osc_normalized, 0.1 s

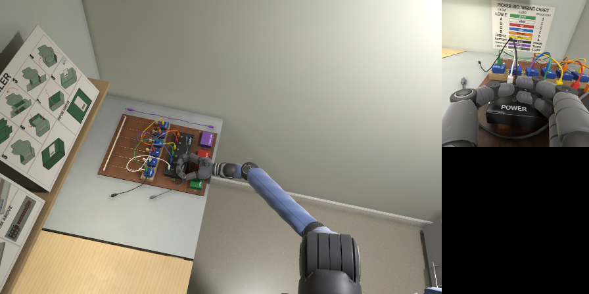R 556 -801 64, 98 0 -18, 1 -100 4, 3, tips 0 -14 159, 15 10 161, -15 13 162. Base. Camera 391 41 1557, -1 -56 -83, -98 -16 12

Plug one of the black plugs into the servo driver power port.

[-0.007, -0.004, 0.002, 0.001, -0.024, 0.003, 1.00, 0.000, 0.000, 0.000, 0.000, 0.000, 0.000, 0.000, 0.000, 0.000, 0.000, 0.000, 0.000]
